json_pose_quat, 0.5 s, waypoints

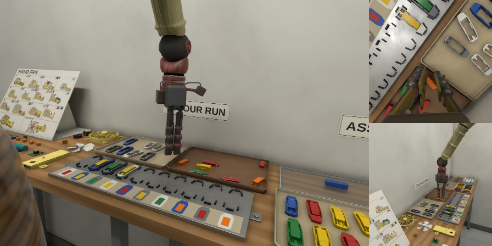R 609 3 61, 0 0 -100, 76 65 0, 19. Base. Camera 85 -257 267, 90 38 -22, 40 -92 4
{"arm": {"position": [0.609, 0.003, 0.061], "rotation": [0.003, -0.420, -0.907, -0.001], "gripper": 0.019}, "base": [0.000, 0.000, 0.000]}

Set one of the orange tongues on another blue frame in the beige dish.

{"arm": {"position": [0.636, -0.025, 0.049], "rotation": [0.001, -0.143, -0.990, 0.001]}}
